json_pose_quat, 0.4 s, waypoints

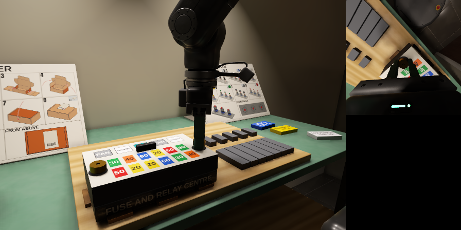R 406 148 104, 0 0 -100, -74 67 0, 26. Camera 71 415 270, 83 -50 -25, -51 -86 0
{"arm": {"position": [0.406, 0.148, 0.104], "rotation": [0.000, -0.406, 0.914, -0.001], "gripper": 0.026}}

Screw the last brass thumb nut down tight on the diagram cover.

{"arm": {"position": [0.406, 0.147, 0.103], "rotation": [0.000, -0.402, 0.916, -0.002], "gripper": 0.041}}
